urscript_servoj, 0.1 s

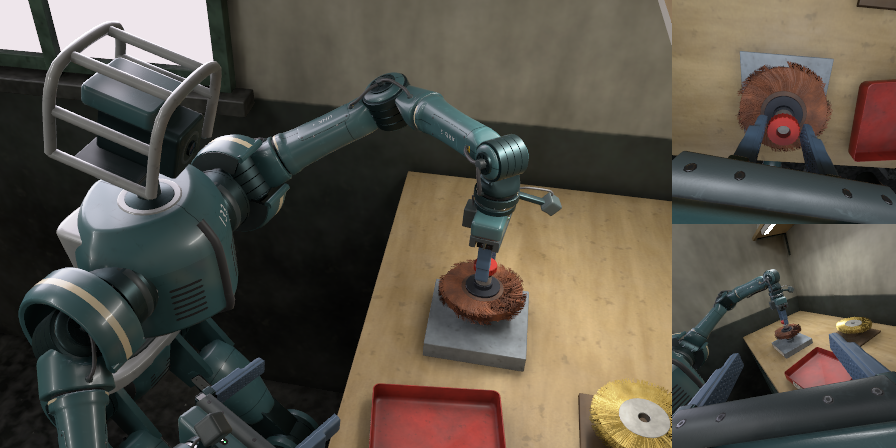R joints 45 40 13 102 -63 89 -23, 431 -253 1128, 25 97 -7, 97 -25 -6, 110. L joints 122 33 -110 74 -64 97 42, 528 219 1004, -1 0 -100, 8 -100 0, 43. Torso joints 258. Base. Camera 737 -723 1800, -37 71 -60, 89 45 -2
servoj([0.7918, 0.6913, 0.2311, 1.7881, -1.1053, 1.5554, -0.4002]) # right
rq_move(0) # right
servoj([2.1331, 0.5845, -1.9241, 1.2897, -1.1156, 1.6851, 0.7273]) # left
rq_move(155) # left
set_torso([0.258])
set_base([0.000, 0.000, 0.0000])

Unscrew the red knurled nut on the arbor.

servoj([0.7907, 0.6909, 0.2320, 1.7883, -1.1051, 1.5557, -0.4009]) # right
servoj([2.0933, 0.5957, -1.8539, 1.2914, -1.1617, 1.7165, 0.2457]) # left
set_base([0.000, 0.000, 0.0001])
